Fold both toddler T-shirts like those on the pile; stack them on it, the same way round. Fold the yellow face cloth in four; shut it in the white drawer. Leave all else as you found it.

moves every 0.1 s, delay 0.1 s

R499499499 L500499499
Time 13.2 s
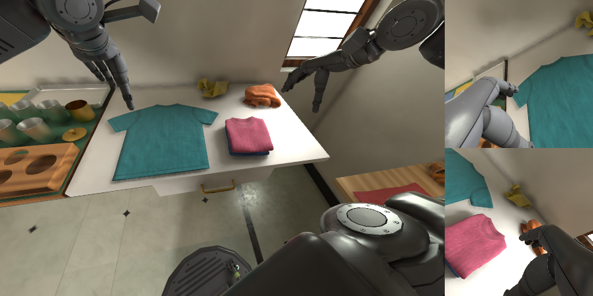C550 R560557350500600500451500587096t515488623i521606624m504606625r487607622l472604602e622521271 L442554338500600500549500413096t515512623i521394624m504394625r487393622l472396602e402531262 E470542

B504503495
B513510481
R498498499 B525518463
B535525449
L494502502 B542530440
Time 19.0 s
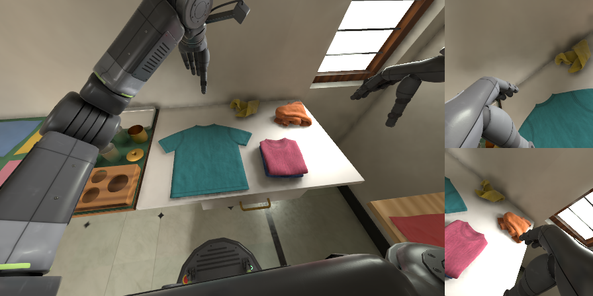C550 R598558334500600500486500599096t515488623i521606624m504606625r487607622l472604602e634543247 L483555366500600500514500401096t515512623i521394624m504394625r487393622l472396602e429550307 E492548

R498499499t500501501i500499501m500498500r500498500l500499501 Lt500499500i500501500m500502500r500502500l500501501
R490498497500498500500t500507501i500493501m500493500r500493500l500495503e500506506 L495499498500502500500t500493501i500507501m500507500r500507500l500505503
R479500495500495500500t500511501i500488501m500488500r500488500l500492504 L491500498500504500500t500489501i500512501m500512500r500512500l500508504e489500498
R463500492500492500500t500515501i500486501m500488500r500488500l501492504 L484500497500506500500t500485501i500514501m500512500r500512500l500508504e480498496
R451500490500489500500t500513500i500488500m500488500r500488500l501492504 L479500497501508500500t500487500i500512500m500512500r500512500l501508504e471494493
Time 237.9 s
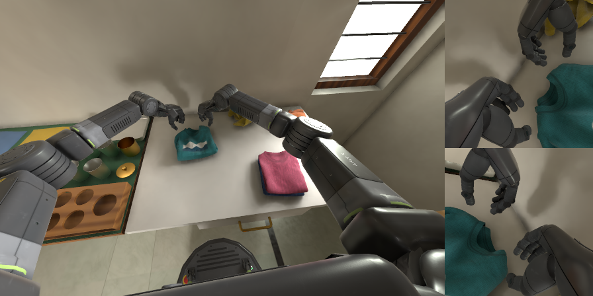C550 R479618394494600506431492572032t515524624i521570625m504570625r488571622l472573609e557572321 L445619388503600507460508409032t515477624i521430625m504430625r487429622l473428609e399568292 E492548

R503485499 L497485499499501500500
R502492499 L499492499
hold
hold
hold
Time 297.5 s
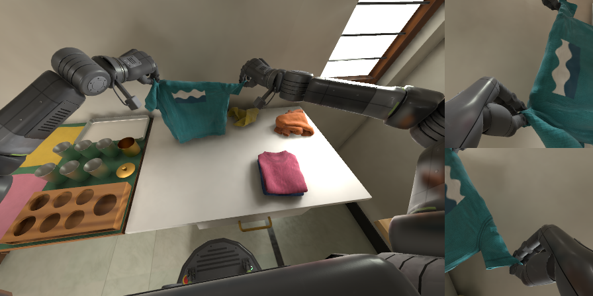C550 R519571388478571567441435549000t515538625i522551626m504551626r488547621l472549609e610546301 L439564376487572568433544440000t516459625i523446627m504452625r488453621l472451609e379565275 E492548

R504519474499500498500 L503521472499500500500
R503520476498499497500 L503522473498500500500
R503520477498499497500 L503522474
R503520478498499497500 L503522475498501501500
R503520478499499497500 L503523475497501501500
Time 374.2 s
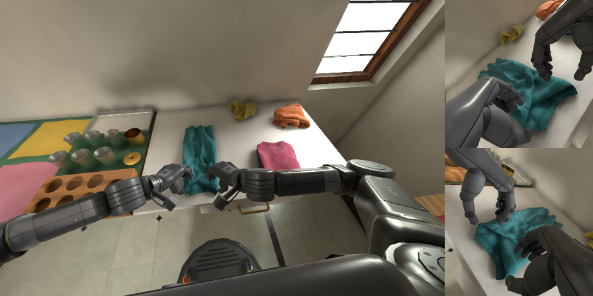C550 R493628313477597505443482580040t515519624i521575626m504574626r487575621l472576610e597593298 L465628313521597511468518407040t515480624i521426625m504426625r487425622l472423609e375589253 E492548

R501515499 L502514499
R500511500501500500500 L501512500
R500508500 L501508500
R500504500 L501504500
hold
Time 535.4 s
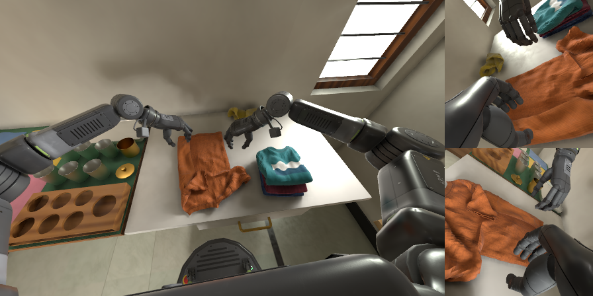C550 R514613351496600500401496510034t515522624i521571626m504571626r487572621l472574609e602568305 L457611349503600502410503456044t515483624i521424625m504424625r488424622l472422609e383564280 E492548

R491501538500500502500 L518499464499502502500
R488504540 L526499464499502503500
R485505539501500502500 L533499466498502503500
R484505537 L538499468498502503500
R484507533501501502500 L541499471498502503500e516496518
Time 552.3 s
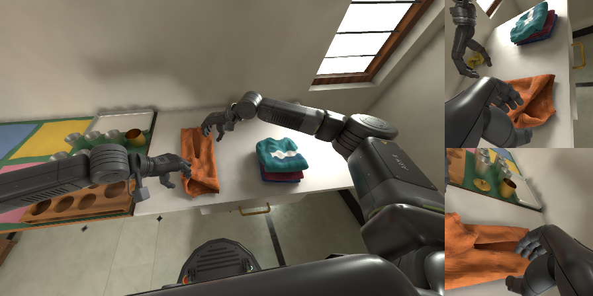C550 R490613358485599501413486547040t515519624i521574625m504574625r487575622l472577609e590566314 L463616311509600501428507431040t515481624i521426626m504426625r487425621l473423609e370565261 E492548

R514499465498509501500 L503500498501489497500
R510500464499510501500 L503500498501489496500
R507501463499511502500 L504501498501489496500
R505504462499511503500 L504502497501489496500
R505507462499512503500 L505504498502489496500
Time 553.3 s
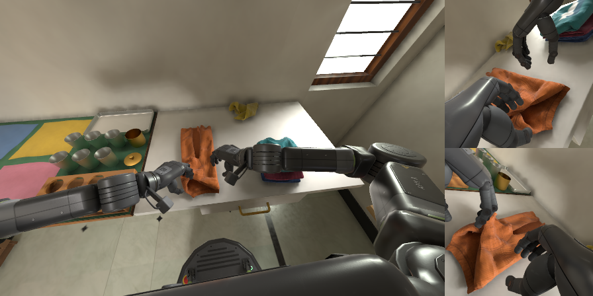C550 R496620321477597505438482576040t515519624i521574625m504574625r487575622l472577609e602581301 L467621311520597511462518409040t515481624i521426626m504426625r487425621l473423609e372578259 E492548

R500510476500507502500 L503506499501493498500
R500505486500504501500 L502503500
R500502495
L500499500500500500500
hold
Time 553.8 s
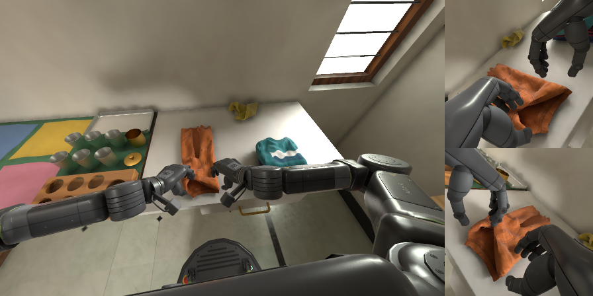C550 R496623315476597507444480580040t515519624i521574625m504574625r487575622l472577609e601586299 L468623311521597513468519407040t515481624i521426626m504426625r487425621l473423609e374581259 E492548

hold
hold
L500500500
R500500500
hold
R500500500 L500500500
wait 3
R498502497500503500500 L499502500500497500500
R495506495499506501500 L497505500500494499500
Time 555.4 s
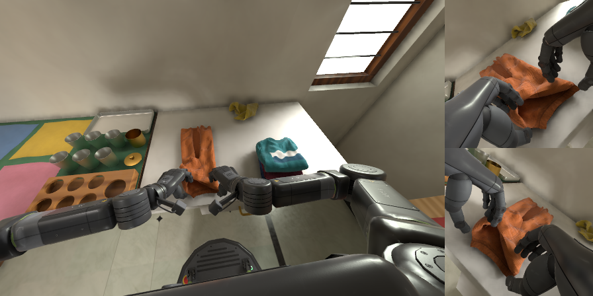C550 R493631312475596509459481589040t515519624i521574625m504574625r487575622l472577609e594597298 L466631311521596516485519403040t515481624i521426626m504426625r487425621l473423609e376587257 E492548

R500511500 L500511499500498500500
R501506500 L500506500
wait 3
Lt500501501
R500501502t500505500i500495500m500495500r500495500l500495500 L501501501t500496501i500505500m500504501r500505500l500504500
R499501503501501501500 L501501503
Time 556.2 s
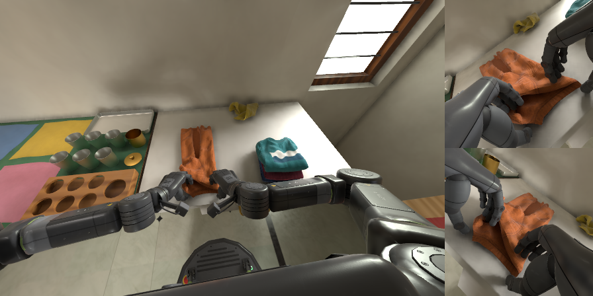C550 R493634312475596509460481590039t515520624i521574625m504574625r487575622l472577609e594598297 L466634311521596516486519403039t515480624i521426626m504426625r487425621l473423609e376589257 E492548

R498501505i500495500m500495500r500495500l500495500 L501502505501500500500t500495500i500505500m500505500
Rt500504500i500495500m500495500r500495500l500495500 L501502505t500494500i500506500m500506500r500505500l500504500
R499501504t500503500i500495500m500495500r500495500l500495500 L500502504t500494500i500506500m500506500l500504500
R499501504501499500500t500503500i500495500m500495500r500495500l500495500 L500501504501500499500i500506500m500505500r500504500l500505500
Rt500503500i500495500m500495500r500495500l500495500 L500501504t500494500i500506500m500506500r500504500l500505500
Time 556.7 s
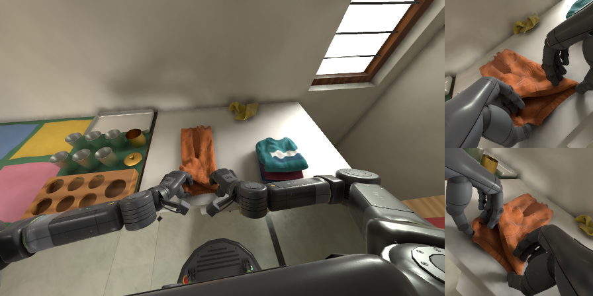C550 R492634313474596510461480590025t515526624i521566625m504566626r487566622l472568609e593598297 L466634313521596517486520403024t515474625i521435626m504434626r487433621l472430610e377589257 E492548

R499501503501500500500t500503500i500495500m500495500r500495500l500495500 L501501503501500500500t500494500i500506500m500506500r500504500l500505500
R500501503t499503500i500495500m500495500r500495500l500495500e500498502 L500501503501500500500i500506500m500506500r500504500l500506500
R500501503501500501500t499504500i500495500m500494500r500495500l500495500e500498502 L500501503501500500500t499494500i500506500m500506500r500504500l500506500
R500501504t499504500i500494500m500494500r500495500l500495500e501499501 L500501503501500500500t499494500i500506500m500506500r500504500l500506500
R499501503501500500500t500504500i500494500m500494500r500495500l500495500 L501500503501500500500t499494499i500506499m500506499r500504500l500506500
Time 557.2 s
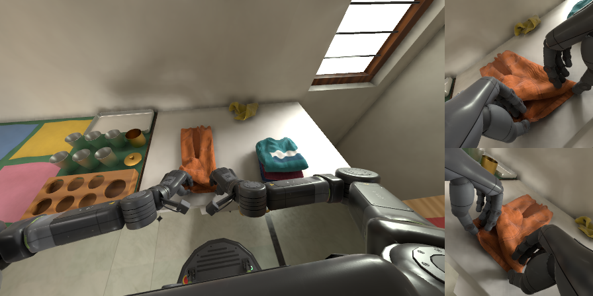C550 R492634314474596511460478589014t515530624i521559626m504559626r487559622l472561609e593598297 L466634314522596518487521403009t516466625i521443626m504442626r487439621l472438610e377590257 E492548

R500501503501500500500t500505500i500494500m500494499r500495500l500495500 L500500503501500500500t500493499i500507499m500507499r500504500l500506500
Rt500505500i500494499m500493499r500495500l500495500 Lt500493499i500506499m500506499r500504500l500506500
R501501500t499506500i500494499m500494499r500494500l500495500 Lm500506500r500504500l501506500
Rt499506500i500494499m500494500r500494500l501494500 Li500506499m500506500r500504500l501506500
Rt499507499m500499499r500495500 Lt501489497i499507498m500503499r500507500
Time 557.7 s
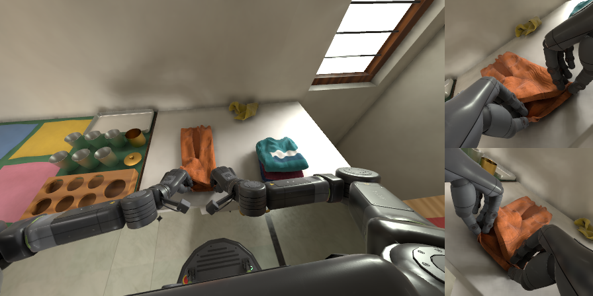C550 R491633315473596513460477589003t516534625i521551625m504553626r487551622l472553609e593598297 L467633315522596520487523404000t515462625i521448626m504449626r487445621l472447610e377590257 E492548

Rt499508499 Lt503472488i498516493m501507495r500508500
Rt500512496i499494498m501494497 Lt506458477i497523489m501511493
Rt502528488i498486493m501489495 Lt506457473i497523487m501514492
Rt505541477i497477488m501484493 Lt507458474
Rt506545473i498475486m501484492 L500501500
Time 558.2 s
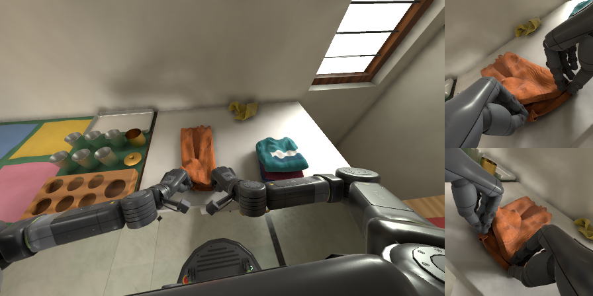C550 R491633315473595513460477589000t515537625i519551626m504553626r487547622l473549609e593598297 L467633315522596520487523404000t514455623i521452625m504449626r487453621l473451610e377590257 E492548

Ri500474487
Rt505544474
hold
hold
R501496501 L500496500499501500500
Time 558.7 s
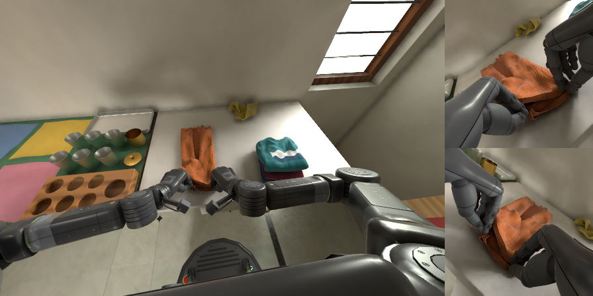C550 R491633315473595513460477589000t516537625i521551626m506553626r487547622l473549609e593598297 L466633315522596520487523404000t515455623i522451625m506448626r487453621l473451610e377590257 E492548

R501489502498499499500 L500490501
R500481505 L499481504498501501500
R499474507498498499500 L498476505497502501500e496482510
R498472508498498499500 L498473507e496479511
R498471510498499498500 L498474509498501501500
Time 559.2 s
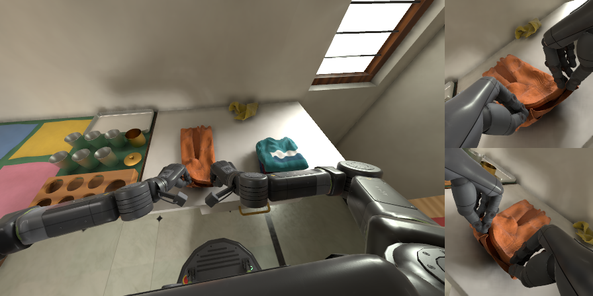C550 R491624317475596509458480589000t516537625i521551626m506552626r487547622l473549609e592593301 L466625316521596516484519403000t515455623i522451625m506448626r487453621l473451610e376584260 E492548

R498473512 L498475511498501501500
R498473514499499499500e496480514 L498475513
R498474516498499500500 L498476515499501500500
R498475516498499500500 L498478515499501500500
R497477517499499499500 L498479517499501500500
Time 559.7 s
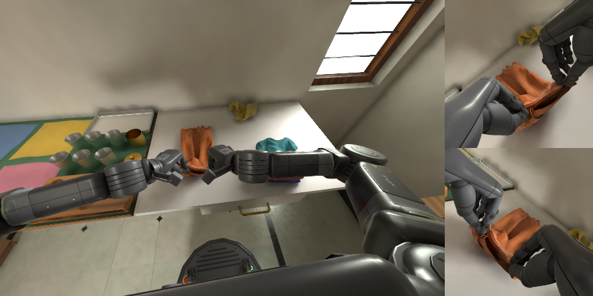C550 R490612324476597506457484589000t516537625i521551626m506552626r487547622l473549609e591584308 L464614323521597513483517403000t515455623i522451625m506448626r487453621l473451610e375577266 E492548

R497478519499499499500 L498480518499501501500
R497479522499499499500 L497480520499501501500
R497481524 L497481521499501501500
R497483524499499500500 L497484522499501500500
R496486524499499500500 L497486523499501500500
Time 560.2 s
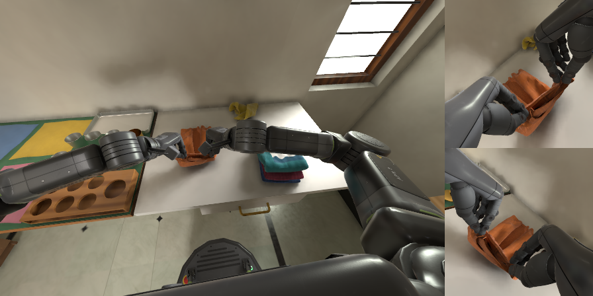C550 R488602335477597504455486588000t516537625i521551626m506552626r487547622l473549609e588577312 L463605333520597510481514403000t515455623i522451625m506448626r487453621l473451610e377571271 E492548

R496488526499499499500 L496490523
R496491526e494489507 L497492524499501501500
R497493527499499499500 L497494524498501501500e506492512
R497495527 L497494525e507492512
R496495527499499500500 L496495525499500500500
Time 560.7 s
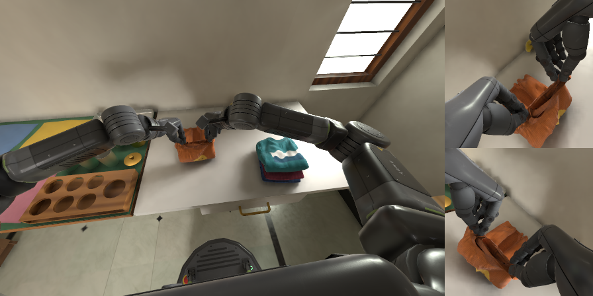C550 R486598349479598501453489588000t516537625i521551626m506552626r487547622l473549609e585572315 L461601345520598507479511403000t515455623i522451625m506448626r487453621l473451610e380567276 E492548

R496496528 L496496526499501500500
R496498528499500499500 L496497526
R496500528499499499500 L496500525499501501500
R496502528499499499500 L497503525
R497504527 L497505525499501501500
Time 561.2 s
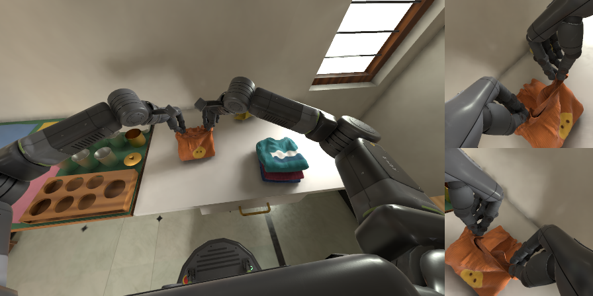C550 R484598363480598499451492587000t516537625i521551626m506552626r487547622l473549609e579570317 L459601359519598505477509403000t515455623i522451625m506448626r487453621l473451610e385567281 E492548

R497507527499500499500 L497506525
R496509526 L496507525499500501500
R496510525499499499500 L496509523499500500500
R497512524 L497511521499501500500
R497514522499499500500 L497513520499501501500e513501510
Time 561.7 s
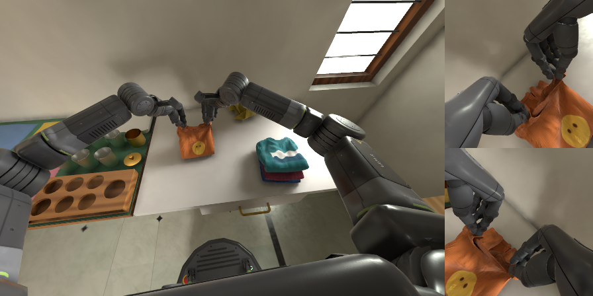C550 R482603376482598496450494587000t516537625i521551626m506552626r487547622l473549609e571571319 L457605371519598502476506403000t515455623i522451625m506448626r487453621l473451610e391568287 E492548

R497517521499499500500 L497515519499501501500
R497519519499499499500 L498517518499501501500
R498522518 L498521517
R498523516499499499500 L498521515499501500500
R498524514499499499500 L498520513499501501500
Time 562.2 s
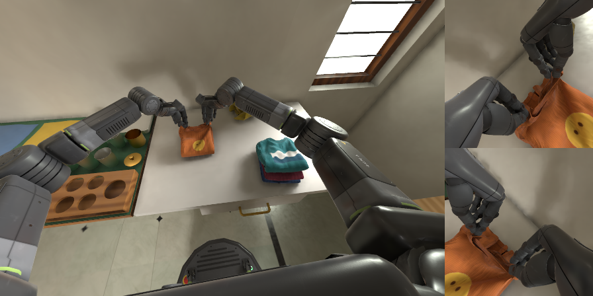C550 R480614386483598493449497586000t516537625i521551626m506552626r487547622l473549609e563574320 L456615380518598499474504403000t515455623i522451625m506448626r487453621l473451610e398571291 E492548

R498524511499499499500 L498521510498501501500
R499524510499499499500 L499521509498501501500
R499521507499499499500 L499518506
R499515504 L499513504
R500507501e495499501 L500507501500500500500
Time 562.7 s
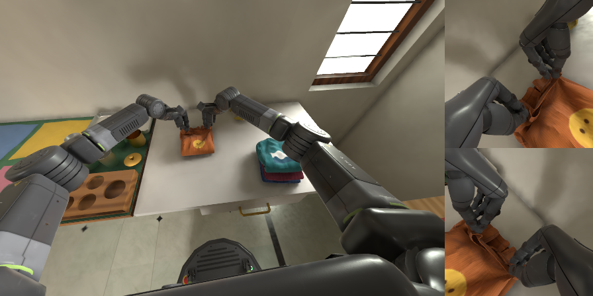C550 R479626391485598491447500585000t516537625i521551626m506552626r487547622l473549609e556577319 L455625384517598496473500404000t515455623i522451625m506448626r487453621l473451610e403575293 E492548

Re498498501
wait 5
L500498499
R500498498
hold
hold
hold
R501500501 L500500503
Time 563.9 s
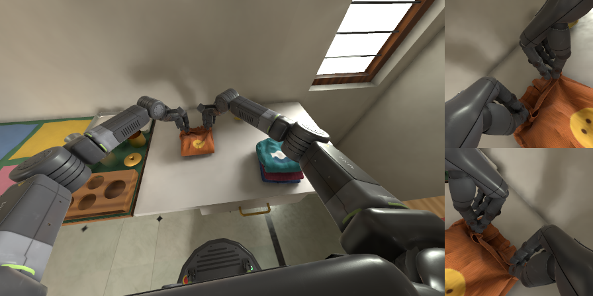C550 R479626391485598491447499585000t516537625i521551626m506552626r487547622l473549609e556577319 L455626385517598496473500404000t515455623i522451625m506448626r487453621l473451610e404575294 E492548

R500502503 L500502506
R500504504 L500503508
R500504504 L500503508
R501502502500500500500 L499501505
hold
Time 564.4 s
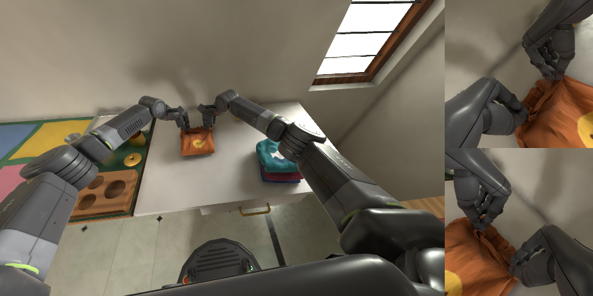C550 R479628393485598491447500585000t516537625i521551626m506552626r487547622l473549609e553577319 L454628388517598496473500404000t515455623i522451625m506448626r487453621l473451610e407575295 E492548

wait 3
Rt505543475 Li496524487
Rt504538479i498479489m499488493r500502500l499502500 Lt505467480i497520490m499511493r500497501l499498500
Rt501518492i499496497m499501497r499511501l498508501 L501499499t502489494i498504497m498499497r499488501l499493500
Rt499494499i500513500m499512499r500516500l498516501 Lt500514501i500485501m499488498r500483501l499481500
Rt499486500i500517501m501516500r500517500l500518500 Lt500523502i501482500m500484500r500482500l500479500
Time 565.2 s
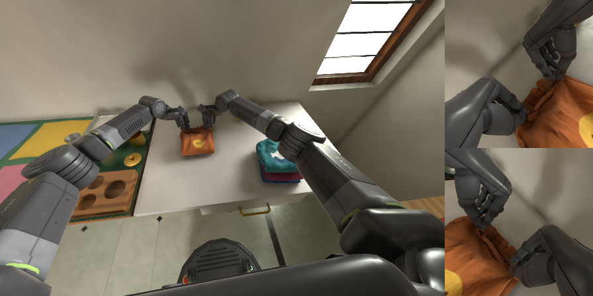C550 R479628393485598491447500585000t516539624i521553626m503555626r487553622l472554610e553577319 L454627388517598496473500404000t515453622i521448626m504446625r487447622l472447610e407575296 E492548

Rt499482501i500518499m501515500r501511499l501512499 Lt501526502i500482500m501484500r501489499l501485499
Ri500510499m501508500r500509500l501507499 Lt500515501i499490500m500491501r500492499l501493499
Rt500496500i500503499m500502500r500505500l501504500 Lt500504500i499497500m500498500
Ri500499500
Rl500502500 Lt500498500
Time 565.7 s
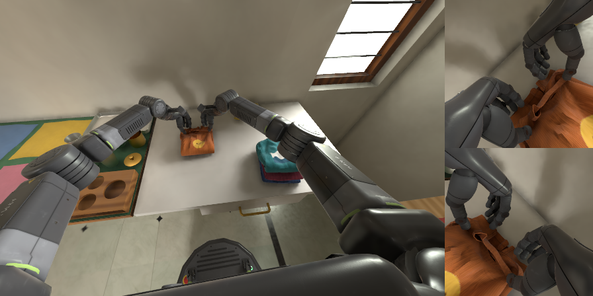C550 R479628393485598491447500585032t515524624i521570625m504570625r487570622l473571610e553577319 L454628388517598496473500404032t515477624i521430626m504430625r487430621l472428609e407575295 E492548

hold
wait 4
R500499502501500500500 L501500502501500500500
R500500505503500501500 L501500505503500501500
R500501509505500501500 L502501510505500501500
R501502511507500501500 L501501513507500501500
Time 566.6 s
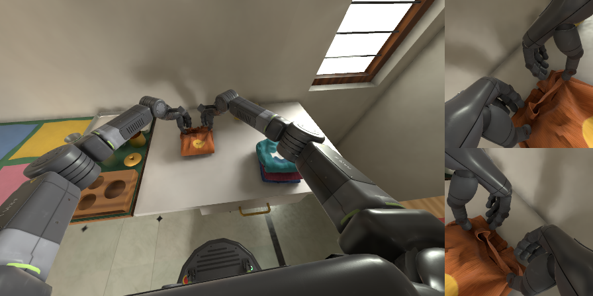C550 R479628395484599493447497585031t515524624i521569625m504569626r487570622l472572609e552577319 L454628390516599498473503404030t515476624i521430626m504430625r487430621l472428609e409576296 E492548

R501502514508500501500 L501502515508500500500
R501502515507501502500 L501502516508500500500
R500502516506501502500 L500501517507500500500
R499501517506500502500 L500501518506500501500
R500501518506500501500 L500501519506499501500
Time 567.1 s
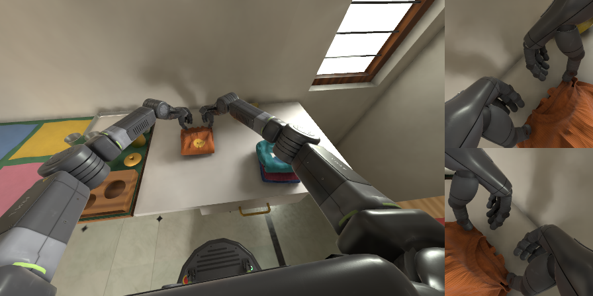C550 R479630403482598505448486584031t515524624i521569625m504569626r487570622l472572609e547578319 L454629399516598510473514405030t515476624i521430626m504430625r487430621l472428609e415577298 E492548

R500500517507500501500 L500500518506499500500
R501500513506501501500 L500499514506500500500
R502499509506501501500 L500499510506500501500
R502497504504500501500 L500498505
R502495500503500501500 L500495501503500500500
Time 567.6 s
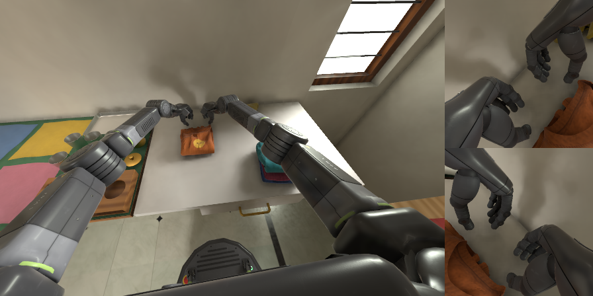C550 R479630411480597514449477583031t515524624i521569625m504569626r487570622l472572609e541578318 L454630407515597519473523406030t515476624i521430626m504430625r487430621l472428609e422578300 E492548

R502489499 L499490498
R502485498 L498485497
R502480497 L498480497e490489501
R502478497 L498478497
R502479497 L498480497
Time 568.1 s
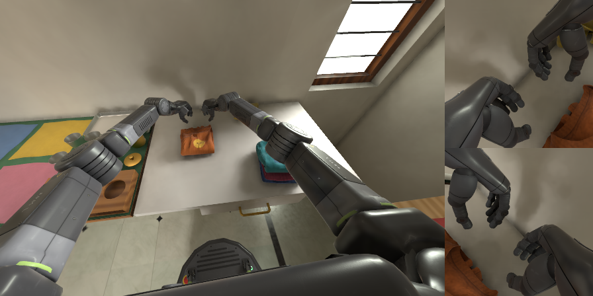C550 R479624411480597516449475582031t515524624i521569625m504569626r487570622l472572609e547576319 L453624408515597521473524407030t515476624i521430626m504430625r487430621l472428609e418574300 E492548

R501483497 L499484497
R502491498 L499490497
hold
hold
hold
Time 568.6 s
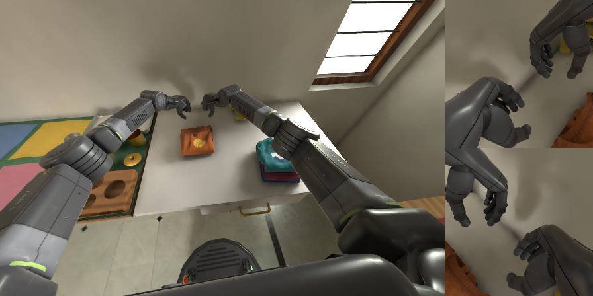C550 R480619411480597516449476582031t515524624i521569625m504569626r487570622l472572609e548575320 L452619407515597521473524407030t515476624i521430626m504430625r487430621l472428609e415573300 E492548

R500498494498501499500t500497500i500504500m500503499r500503500l500503500 L501499494498499500500t500502500i500498500m500498500r500498500l500498500
R499499489495502499500t500491500i500509500m500509499r500509500l500509500 L501499489495497500500t500508500i500492500m500492500r500492500l500492500
R499499484492504498500m500509500e503495501 L500500484492496500500t500509500m500491500r500492500
R499501481490505498500e503494502 L499501481490495499500l500493500
R499503481489505498500 L499503481489495499500l500497500
